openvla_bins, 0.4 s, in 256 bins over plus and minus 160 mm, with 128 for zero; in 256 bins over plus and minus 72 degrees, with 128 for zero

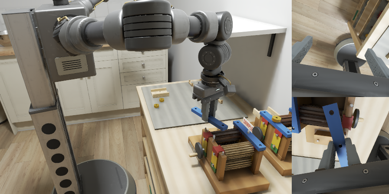R 208 62 723, 5 88 47, -85 28 -44, 22. L 36 -351 1443, 5 89 46, 32 42 -85, 110. Base. Camera 575, -5 -89 -46

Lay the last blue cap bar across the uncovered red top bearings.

141 148 97 130 155 142 1 128 128 128 128 128 128 255 128 128 128
